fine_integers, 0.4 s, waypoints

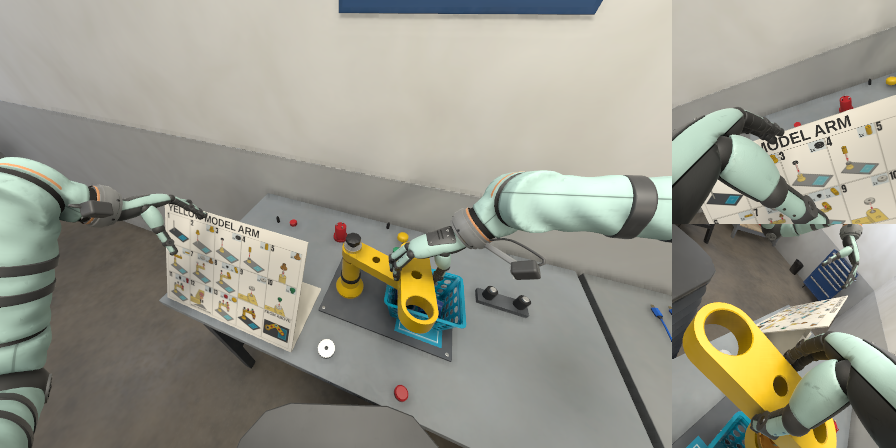R 348 -138 273, -6 3 -100, 17 99 2, 52, tips 13 8 105, 20 72 105, 6 72 105. L 419 309 309, -3 -42 -91, -100 9 0, 81, tips 13 10 103, 18 -89 104, 3 -90 105. Base. Head 2 40. Camera 114 3 632, 72 2 -70, 3 -100 0
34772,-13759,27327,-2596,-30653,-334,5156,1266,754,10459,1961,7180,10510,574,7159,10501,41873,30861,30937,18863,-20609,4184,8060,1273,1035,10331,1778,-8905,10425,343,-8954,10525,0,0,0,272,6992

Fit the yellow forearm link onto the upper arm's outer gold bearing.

35065,-13869,25922,-2543,-29940,-462,3638,1369,3021,10153,1882,6181,10435,511,5979,10301,41902,30853,30929,18858,-20609,4186,8060,1269,1033,10331,1783,-8904,10426,343,-8953,10525,-1,-9,-3,275,6993
